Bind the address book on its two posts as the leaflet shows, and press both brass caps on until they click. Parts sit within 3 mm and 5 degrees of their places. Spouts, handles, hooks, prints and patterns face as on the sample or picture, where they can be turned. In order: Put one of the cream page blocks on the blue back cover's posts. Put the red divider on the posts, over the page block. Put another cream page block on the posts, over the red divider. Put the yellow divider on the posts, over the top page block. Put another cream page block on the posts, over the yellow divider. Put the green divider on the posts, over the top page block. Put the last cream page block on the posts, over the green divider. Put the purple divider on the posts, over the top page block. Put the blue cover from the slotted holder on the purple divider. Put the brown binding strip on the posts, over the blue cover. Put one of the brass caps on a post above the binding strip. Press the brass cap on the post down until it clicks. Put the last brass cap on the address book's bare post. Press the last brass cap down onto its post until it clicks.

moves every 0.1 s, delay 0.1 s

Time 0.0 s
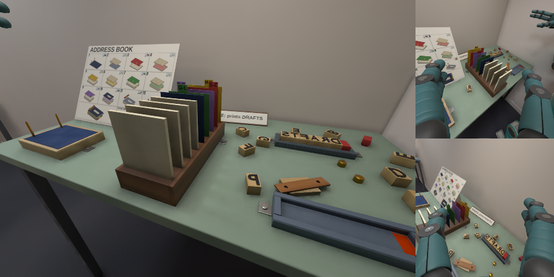C528 R552467300464514592588472539126t500425646i512574647m488574647e575528219 L422485314587526541545488412126t500575645i512426647m488426647e383525241 E542527

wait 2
R501500499
R503500498 B500502501
R504500498 B500503502
R503500498 B499503502
R504500497500501500500 B499504503
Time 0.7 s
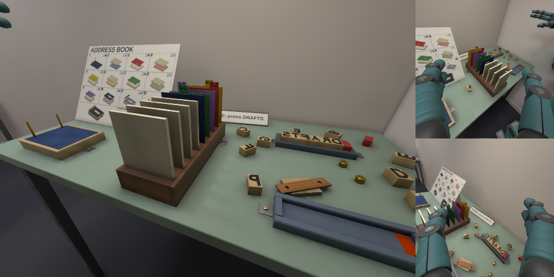C528 R553467300464514592588472539126t500425646i512574647m488574647e575528218 L422485314587526541546488412126t500575645i512426647m488426647e382525241 E542527

R506500495 B500505503
R506500495500501500500 B500505503
R507500495 B499506504
R509500494500501500500 B499506505
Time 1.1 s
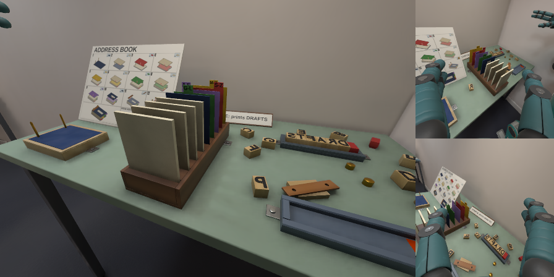C527 R553465300464514592588472538126t500425646i512574647m488574647e575526219 L420483315587526542546488412126t500575645i512426647m488426647e381523242 E542527

R509500493 B499507505
R510500492500501500500 B499508505
R511500492500501500500 B499509506
R511500492500501500500 B499509507
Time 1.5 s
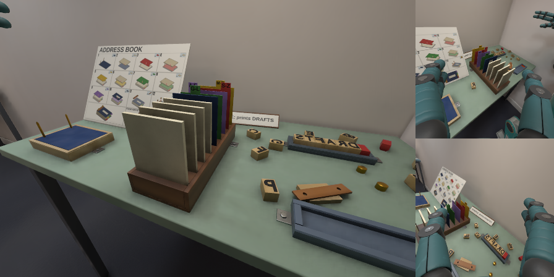C528 R558461296465514593589473537126t500425646i512574647m488574647e577523216 L420479314587526542546488412126t500575645i512426647m488426647e381519240 E542527

R512500490500502500500 B499510507
R513500489 B499511507
R513500490500501500500 B499511507
R513500489500501500500 B498512508
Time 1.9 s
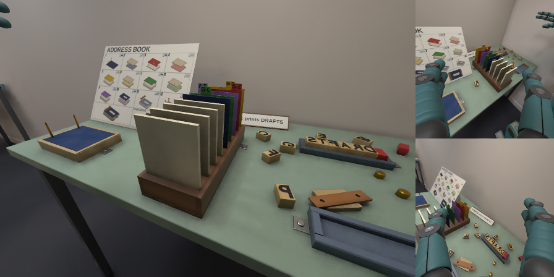C527 R562464294468514594590473535126t500425646i512574647m488574647e579527215 L419482318587526541546488412126t500575645i512426647m488426647e380522244 E542527

R515499488500502500500 B498512508
R515499487500502500500 B498513509
R515500487500502500500 B498513509
R516500487500502500500e504501491 B499514509
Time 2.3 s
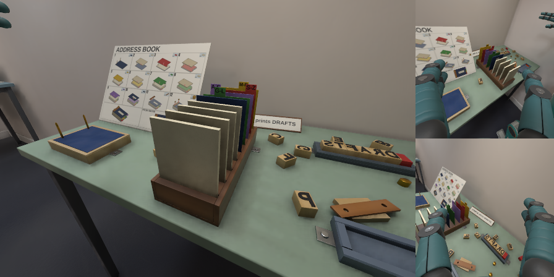C528 R567464288469514594590473534126t500425646i512574647m488574647e580527210 L417482315587526542547488412126t500575645i512426647m488426647e379522241 E542527

R517500485500502500500e505501492 B499514509
R518500485500502500500e506500490 B498515510
R517500485500502500500 B498515511
R516499484500502500500 B498516511
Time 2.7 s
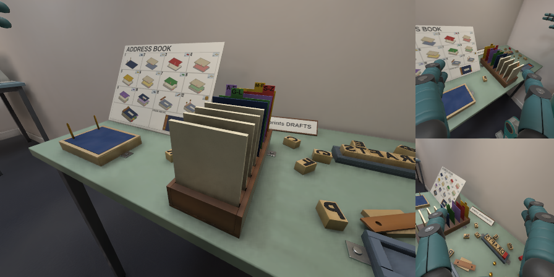C527 R574463285473514595591473530126t500425646i512574647m488574647e581526209 L416481319587526542546488412126t500575645i512426647m488426647e377521245 E542527

R518501484500502500500 B498516511
R519500483500502500500 B498516511
R518500482500502500500 B498516511
R518500482500502500500 B498517511
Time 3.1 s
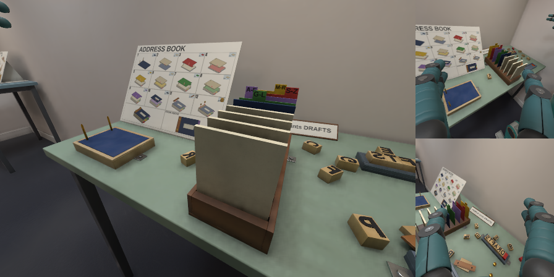C527 R583464275476514596592473527126t500425646i512574647m488574647e586527200 L419482318587526541545488412126t500575645i512426647m488426647e379521244 E542527

R518499482500502500500e505499489 B498517511
R519499482499503500500e505499490 B498517511
R519500481 B498517511
R519500481500502500500 B498517512
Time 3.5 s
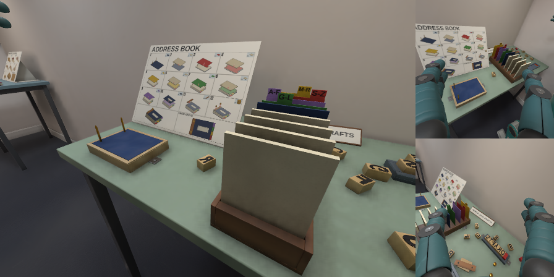C527 R588464267479514597593473524126t500425646i512574647m488574647e585527194 L415483316587526542546488412126t500575645i512426647m488426647e376522242 E542527

R518500481500503500500 B497517512
R518500481500503500500 B497518512
R518500480500502500500 B498518512
R518500480500502500500 B498517512
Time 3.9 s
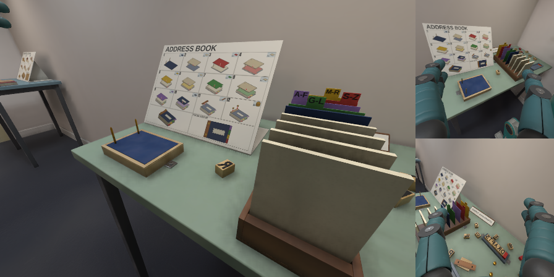C528 R599463260483514598594473520126t500425646i512574647m488574647e589525189 L418481318587526541546488412126t500575645i512426647m488426647e378521244 E542527

R518500480500502500500 B498517512
R518500479500503500500e503498490 B498517512
R517499480 B498517511
R516499481500502500500 B498517511
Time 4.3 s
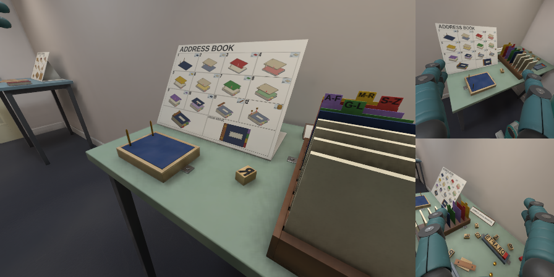C527 R607464249486514598595473517126t500425646i512574647m488574647e591525181 L418482315587526542546488412126t500575645i512426647m488426647e378522241 E542527

R517500480500503500500 B498517511
R516500480 B498517512
R516500480500502500500 B498517511
R515500480500502500500 B498517511
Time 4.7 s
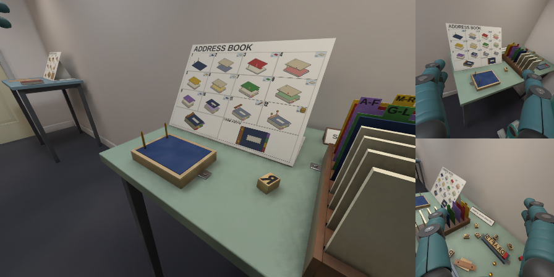C527 R614465243489514598595473514126t500425646i512574647m488574647e593525179 L417483318587526542546488412126t500575645i512426647m488426647e378523244 E542527

R515500481500503499500e502497492 B498516511
R514499481e502497493 B498515511
R514499481500502500500e503496492 B498515510
R514500481500502501500 B498515510
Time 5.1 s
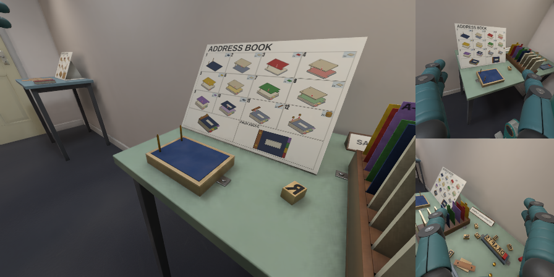C527 R620466231493514599595472510126t500425646i512574647m488574647e593524171 L418484315587526541545488412126t500575645i512426647m488426647e378523242 E542527

R513500483500502500500 B498515510
R512500483500502500500 B498514509
R512500483500502500500 B498513509
R512500483500502500500 B498513509
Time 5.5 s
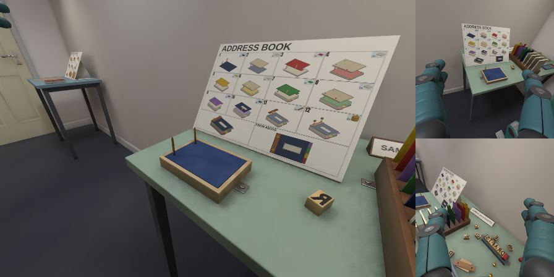C527 R629464223496514599596473508126t500425646i512574647m488574647e596521166 L420482316587526541545488412126t500575645i512426647m488426647e380522242 E542527

R511500484500502500500 B499513509
R510500485500502500500 B499512508
R510500486 B499511507
R510500485500501500500 B498511507
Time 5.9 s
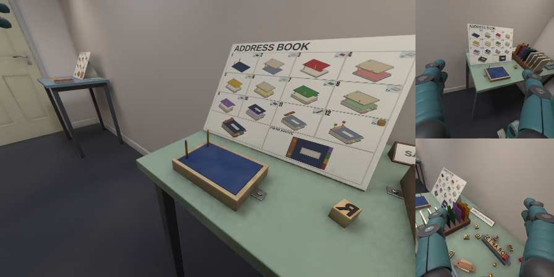C528 R633466216498514599596473505126t500425646i512574647m488574647e597522163 L419484315587526541546488412126t500575645i512426647m488426647e380524241 E542527

R509500486500502500500e502496496 B498510507
R507499488 B499510507
R507499489 B499509506
R507501490499501500500 B499508506
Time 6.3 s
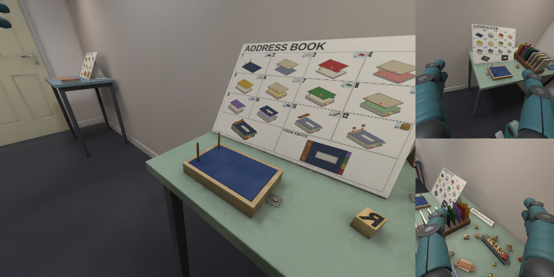C527 R638463214500514599596472504126t500425646i512574647m488574647e598517164 L420482318587526541546488412126t500575645i512426647m488426647e381521245 E542527

R506500490500502500500 B499507505
R506500490 B499507505
R505500492500501500500 B499507504
R504500493 B500506504
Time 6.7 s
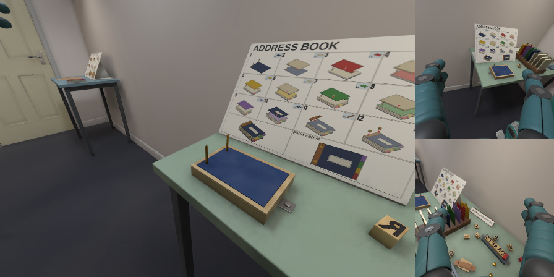C527 R643461204502514599596473501126t500425646i512574647m488574647e600514157 L422479314587526541545488412126t500575645i512426647m488426647e383519241 E542527

R504500494 B500505503
R504500495 B500504503
R503500496500501500500 B499503502
R502500496 B499502501
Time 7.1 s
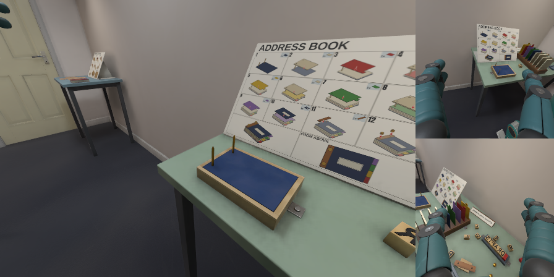C528 R642464203502514599596473502126t500425646i512574647m488574647e599516156 L419483315587526541546488412126t500575645i512426647m488426647e380522241 E542527

B500502501
R501500498
hold
hold
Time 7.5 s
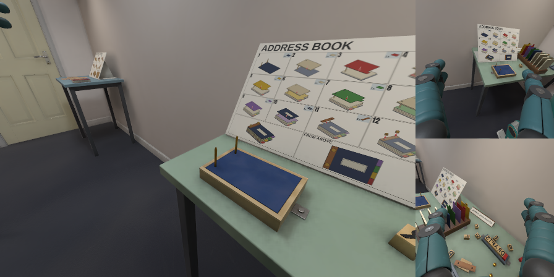C527 R642465203505514599596472499126t500425646i512574647m488574647e597516158 L421483321588526540544488411126t500575645i512426647m488426647e381522248 E542527

hold
hold
hold
E496500
E476499
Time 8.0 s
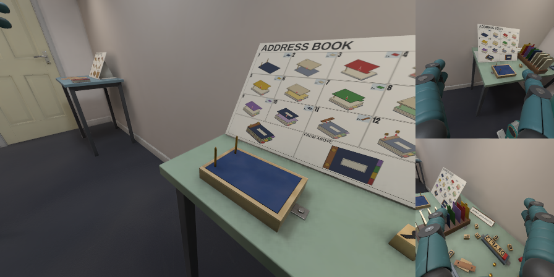C527 R642465203505514599596472499126t500425646i512574647m488574647e597516158 L421483321588526540544488411126t500575645i512426647m488426647e381522248 E542527

E445499
E413498
E394498
E393498
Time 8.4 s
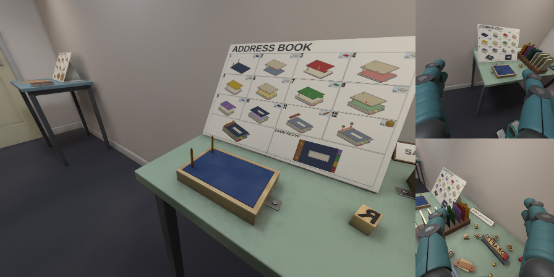C527 R645464220490514599595472513126t500425646i512574647m488574647e607516169 L409483303581526552557488419126t500575645i512426647m488426647e380522225 E531527

E413498
E446499
hold
hold
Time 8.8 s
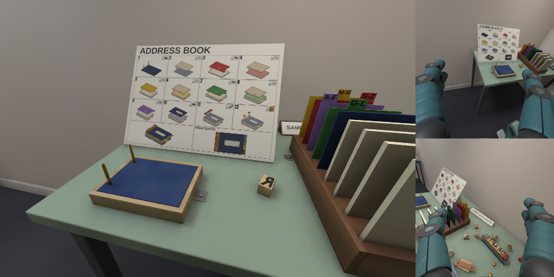C527 R634466280452514586582472550126t500425646i512574647m488574647e621517218 L385484261553526581585488448126t500575645i512426647m488426647e389524178 E508527

hold
hold
hold
hold
R495495501504498493500t500505500i500495500m500495500e505497491 L503503503500501500500
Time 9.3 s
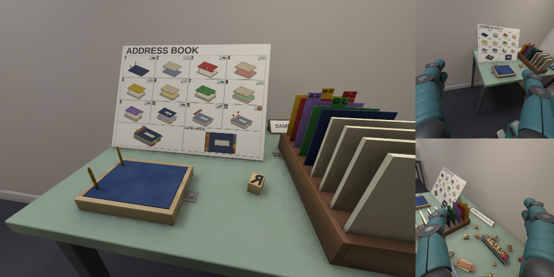C527 R631466288447514584579472555126t500425646i512574647m488574647e621517225 L383484255549526583587488453126t500575645i512426647m488426647e392524172 E506527

R490491502508495486500t500512500i500488500m500488500e510493483 L506506506499502500500
R488489502509494484500t500511500i500489500m500489500e511490485 L508509508498503500500
R488490501509493484500t500510499i500490499m500490499e508491494 L510512511498503500500
R488490501509493484500t500507499i500490499m500490499e508490494 L514514514498504500500
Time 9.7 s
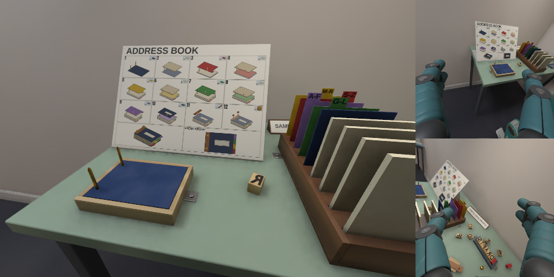C527 R627462288444516581568452556108t500437646i512562647m488562647e624515220 L386487257551528581586487450126t500575645i512426647m488426647e393525173 E506527

R489490502509493484500t500506500i500489500m500489500e508490495 L516516516498505501500
R489491502509493485500t500506500i500488500m500488500e505491501 L516518517497505501500
R488492502509493485500t500507500i500487500m500487500 L517519517497505500500
R488492501509493484500t500507500i500488500m500488500 L517518517497505500500
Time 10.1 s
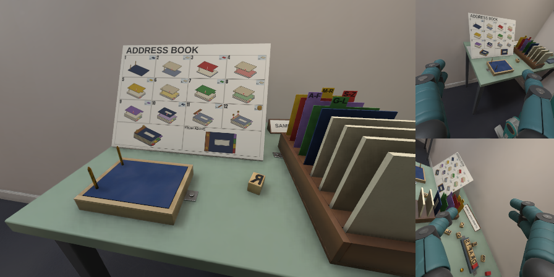C527 R622458289440519577548431554087t500445646i512548647m488548647e627510219 L393494264557531576582485445126t500575645i512426647m488426647e393528177 E506527

R488494501509493484500t500508500i500488500m500488500 L517518518497506500500
R488494501509492485500t500509500i500488500m500488500e505490498 L517518518497506500500
R487495502509491485500t500509500i500488500m500488500e507489495 L517519517497505501500
R488497501509491485500t500509500i500488500m500488500 L517519517497505501500
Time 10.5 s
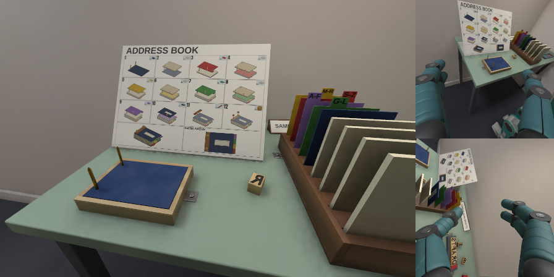C527 R617455289436523573524415548062t500455646i512534647m488534647e629507220 L400503272563534570577483439126t500575645i512426647m488426647e393531182 E506527

R488498501509492485500t500511500i500488500m500488500 L517519518497505500500
R487497501509492485500t500512500i500488500m500488500e502492504 L517518518497505500500
R487499501508491485500t500512500i500490500m500490500e505489496 L516518518497505501500
R488500500508491486500t500512500i500495500m500495500e505490496 L517518518497505501500
